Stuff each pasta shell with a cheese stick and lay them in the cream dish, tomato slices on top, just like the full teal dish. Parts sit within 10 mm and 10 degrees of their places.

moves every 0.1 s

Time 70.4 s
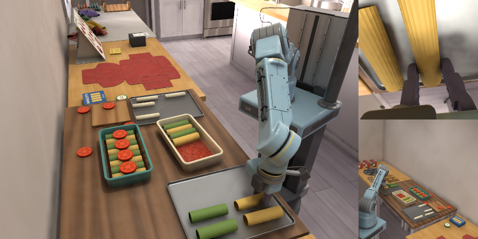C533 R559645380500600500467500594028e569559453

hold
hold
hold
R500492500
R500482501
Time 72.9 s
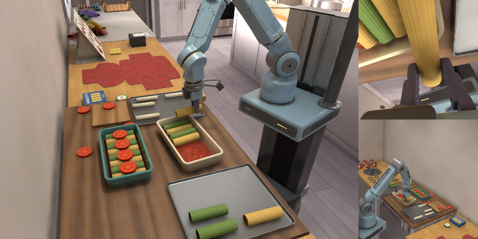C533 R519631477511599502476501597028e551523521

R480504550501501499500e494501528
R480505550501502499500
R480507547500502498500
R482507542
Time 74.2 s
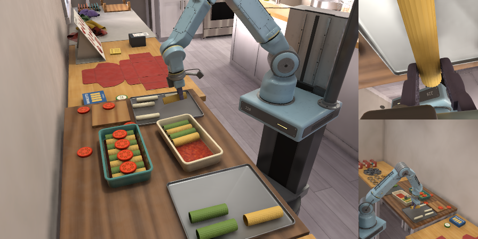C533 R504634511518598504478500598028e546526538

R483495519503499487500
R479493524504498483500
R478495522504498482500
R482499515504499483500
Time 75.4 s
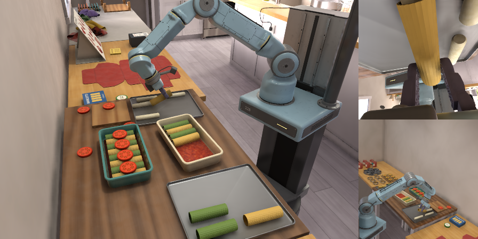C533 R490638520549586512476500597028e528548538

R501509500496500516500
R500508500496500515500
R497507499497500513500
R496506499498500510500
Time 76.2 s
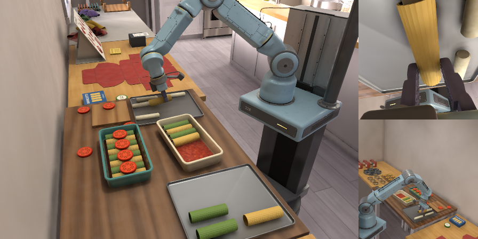C533 R488642520525597506475500597028e533541542

R485501496500500501500
R478502495499500503500
R475502494499500504500
R475503494499500504500
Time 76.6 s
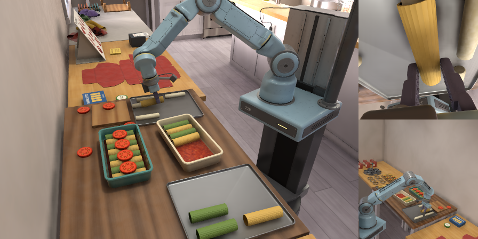C533 R480643518521598505475500597028e530545541

R475503494499500503500
R479502495499500502500
R485501496
R492500498
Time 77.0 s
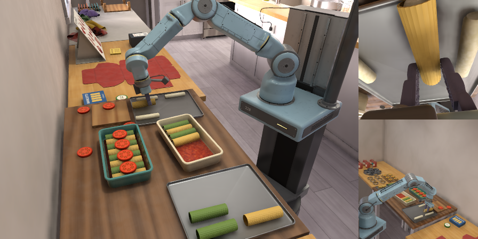C533 R471644515518598504475501597028e526550538

hold
hold
hold
R502491500500500501500
R504481500500500502500
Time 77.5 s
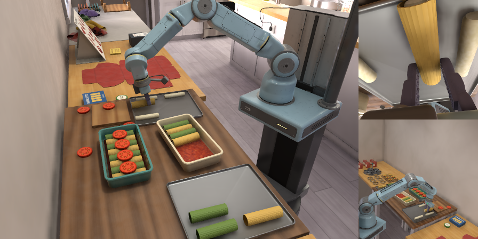C533 R471643515518598504475500597028e527550538

R508470494499500504500e516476504
R512468485498499505500
R519478471497499503500
R526491458497498500500
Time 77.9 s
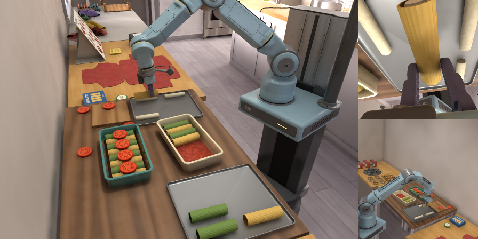C533 R476631509512599501475502597028e534539538

R528498453497498499500
R528499453497498499500
R528500453497498499500e505495483
R528500452497497498500e504497483
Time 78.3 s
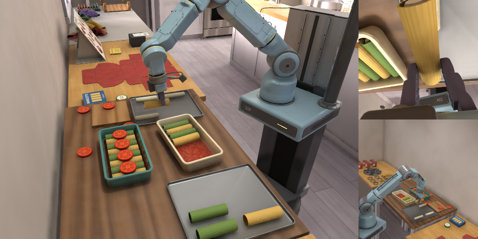C533 R489630487513599497471506596028e537535529

R528499453497497498500e504498481
R528499453497498499500e504498479
R529500453497498499500e504499478
R529499452497498499500e503501477
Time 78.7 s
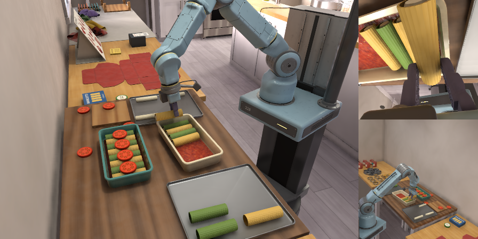C533 R501630467516599494468511594028e539535520

R528500453497498499500
R528500453497497498500
R528499453497497498500
R527499454497498499500
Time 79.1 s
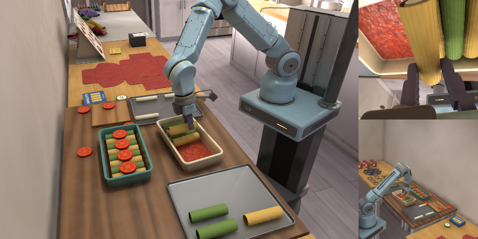C533 R514630446519598490465516592028e540536509

R527499455497498499500
R525500458497498499500
R519500467
R512500479499499499500
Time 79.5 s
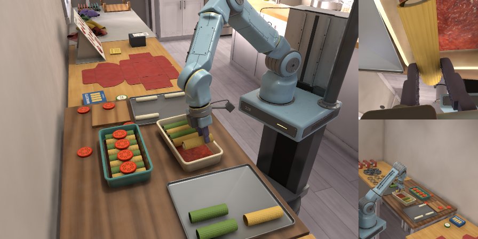C533 R524630428520597487463520591028e543538498

R506499490
R501499497499500500500
hold
R500500501
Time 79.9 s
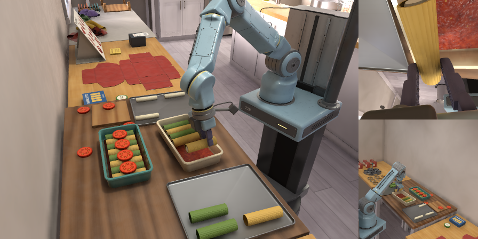C533 R526629425521597486462521590028e543539497

R500501501
R500504500498500499500
R500508500495500498500e490506509
R500514501492500498500e485510513
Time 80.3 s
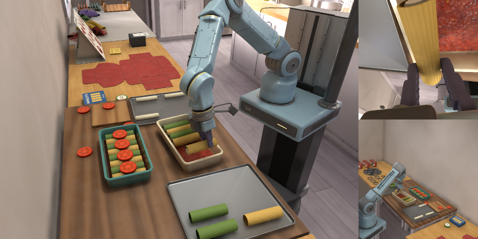C533 R526631425522596483463525589028e541540498

R500518501491500497500
R500521501494500498500
R500523501497500499500
R500518500
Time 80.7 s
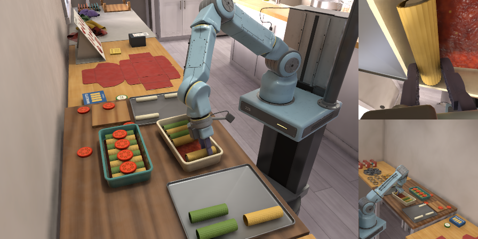C533 R526640425525593474463534587028e535546502

R500512500
R500505500
R500501500500500500504
hold
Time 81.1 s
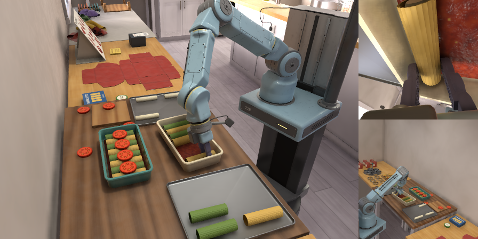C533 R526643425525593474463534587029e534548501

hold
hold
hold
hold
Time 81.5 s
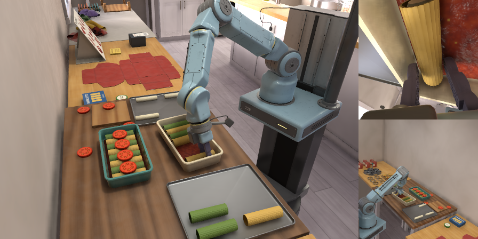C533 R526644425525593474463534587032e534548501

R499494501
R498487503
R497477503
R498470499500500500508
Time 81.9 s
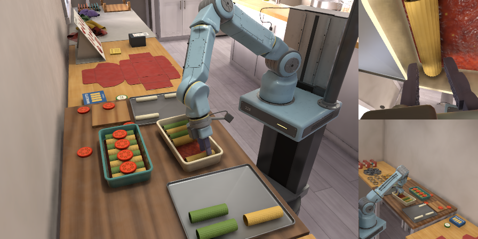C533 R525640426525593474463534587032e536544503

R500471486501501502500
R502479470503502503500
R503491458504504504500
R503502453504504505500
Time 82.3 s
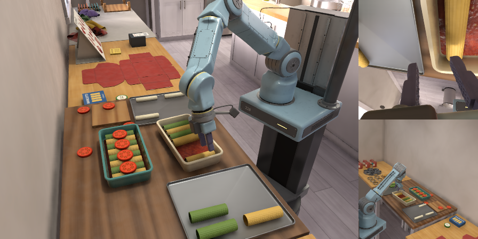C533 R526629415520595476465530589040e542542494

R504507450504504505500
R505508450504504505500e513525455
R505507450504505505500
R504507451504505505500
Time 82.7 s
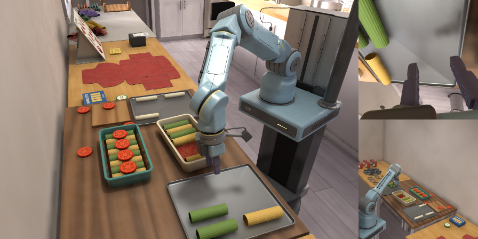C533 R528631393512598482469521593040e548553474

R504507454503504505500
R503506459503503505500
R502504468502503504500
R502503477501502502500
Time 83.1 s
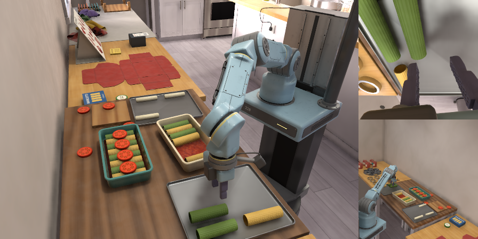C533 R529634375505599486473515595040e557568456

R500502488500501501500
R500501495
hold
hold
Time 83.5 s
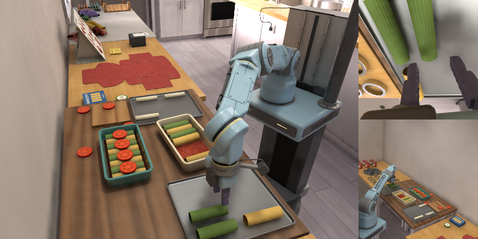C533 R530634372504599486474514595040e559572453

R498506499
R496512497501500500500
R496518496
R497521497
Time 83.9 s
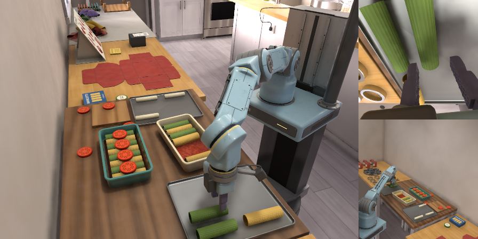C533 R528639371504599487474513596040e560578451

R499518498
R500515499
R500507499
hold
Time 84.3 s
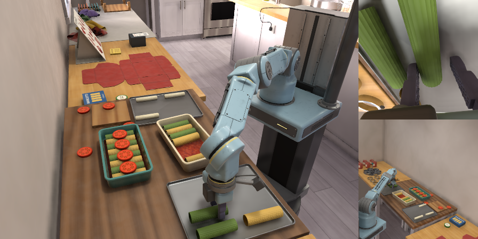C533 R528645370504599487474513596040e559582450

hold
R500500500500500500490
hold
hold
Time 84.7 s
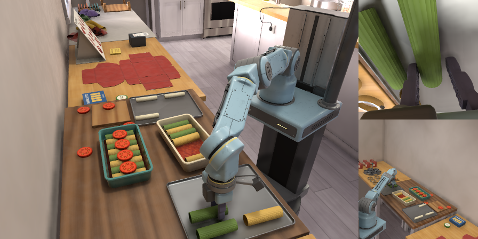C533 R528645370504599487474513596031e559582450

hold
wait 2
R500500500500500500497
hold
hold
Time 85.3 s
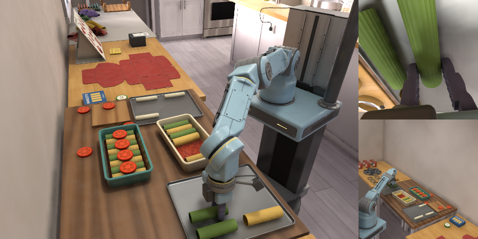C533 R528645370504599487474513596029e559582450

hold
hold
hold
R500491501
R500481503
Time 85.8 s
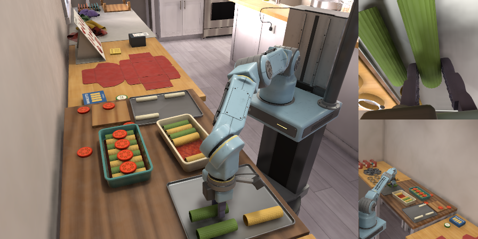C533 R528643371504599487474513596028e559581450

R500472509
R500469517
R501479527
R502492534501500499500e488459530
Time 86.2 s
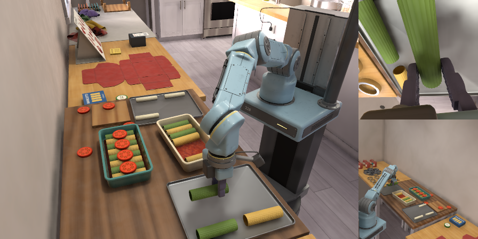C533 R528633380504599487474513596028e557565458

R503498539e487463532
R503498546501500499500e488462536
R504498551501500499500
R504499553501500499500
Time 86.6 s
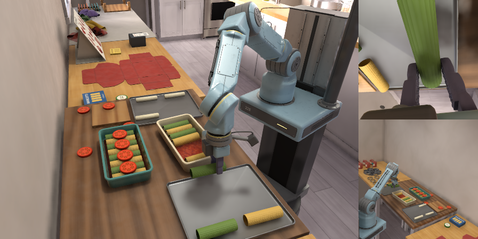C533 R530632400505599488474513596028e552548473

R505499554502500498500
R505498555
R504498554
R504498554502500498500
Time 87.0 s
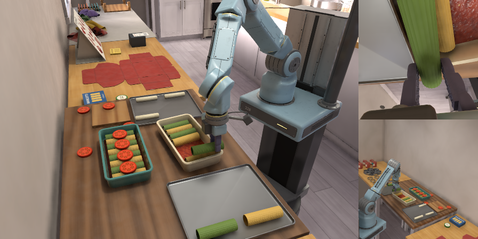C533 R532631424507599489474512596028e552535489

R504499553
R504499553
R504498554501499499500
R504498553502499498500e503484535
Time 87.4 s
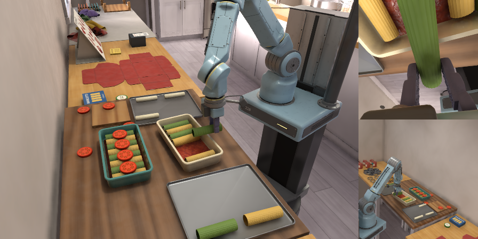C533 R533631447509599491474511596028e554526504

R503499554
R503499553501500499500
R504498554501500499500
R504498552502500498500
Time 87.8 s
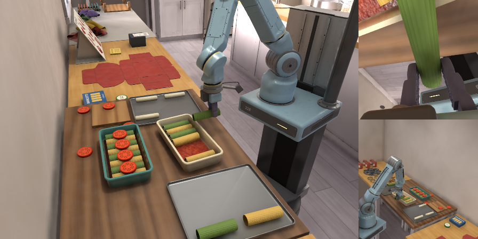C533 R535630471510599493474510596028e557519519

R504499552
R504499553501500499500
R504500553501499499500
R504501552501500498500
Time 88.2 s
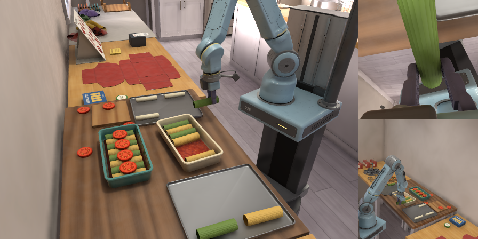C533 R536630492512599494474509596028e563514532

R504503553501500498500
R504504552502500499500e508497527
R503506551502500499500e507499526
R503507549e506500522
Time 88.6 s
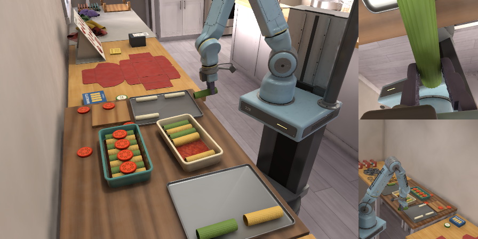C533 R538632515514599496474507596028e566513544

R504506545501500499500
R502504534
R501503521
R501502510
